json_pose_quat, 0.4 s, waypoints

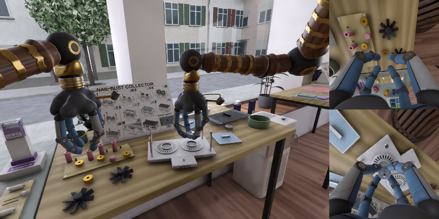R 462 -158 82, -1 0 -100, 27 96 -1, 33, tips 0 -24 179, 26 0 179, 0 28 179, -27 0 179. L 516 223 136, -1 1 -100, -83 -56 0, 36, tips 0 27 179, 28 0 179, 0 -28 179, -28 0 179. Base. Camera 8 219 378, 83 -47 -31, -51 -86 -6
{"right": {"position": [0.462, -0.158, 0.082], "rotation": [0.003, -0.138, -0.990, 0.002], "gripper": 0.033, "thumb": [0.000, -0.024, 0.179], "index": [0.026, 0.000, 0.179], "middle": [0.000, 0.028, 0.179], "ring": [-0.027, 0.000, 0.179]}, "left": {"position": [0.516, 0.223, 0.136], "rotation": [0.000, -0.882, 0.471, 0.005], "gripper": 0.036, "thumb": [0.000, 0.027, 0.179], "index": [0.028, 0.000, 0.179], "middle": [0.000, -0.028, 0.179], "ring": [-0.028, 0.000, 0.179]}, "base": [0.000, 0.000, 0.000]}

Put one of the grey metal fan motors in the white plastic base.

{"right": {"position": [0.461, -0.159, 0.056], "rotation": [-0.002, -0.138, -0.990, -0.002], "gripper": 0.018, "thumb": [0.000, -0.014, 0.174], "index": [0.013, 0.001, 0.173], "middle": [-0.001, 0.012, 0.171], "ring": [-0.012, 0.000, 0.172]}, "left": {"rotation": [0.001, -0.882, 0.471, 0.005], "thumb": [0.000, 0.028, 0.178], "index": [0.028, 0.000, 0.178]}}
